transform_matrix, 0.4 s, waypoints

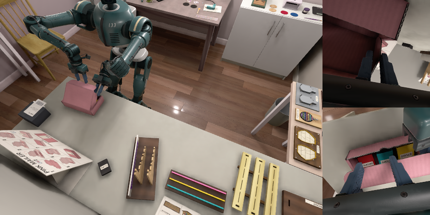R 403 -47 140, 18 1 -98, -7 100 0, 50. L 430 75 96, 93 13 -34, -18 98 -10, 15. Base. Camera 868 756 976, -50 -24 -83, -45 89 1
right matrix: -0.982 -0.067 0.175 0.403 -0.066 0.998 0.013 -0.047 -0.176 0.001 -0.984 0.140; gripper: 0.050
left matrix: -0.321 -0.176 0.931 0.430 -0.158 0.979 0.131 0.075 -0.934 -0.105 -0.342 0.096; gripper: 0.015
base: 0.000 0.000 0.000

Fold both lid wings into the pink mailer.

right matrix: -0.982 -0.068 0.175 0.402 -0.067 0.998 0.014 -0.047 -0.175 0.002 -0.985 0.136
left matrix: -0.324 -0.175 0.930 0.403 -0.155 0.979 0.131 0.104 -0.933 -0.102 -0.344 0.102
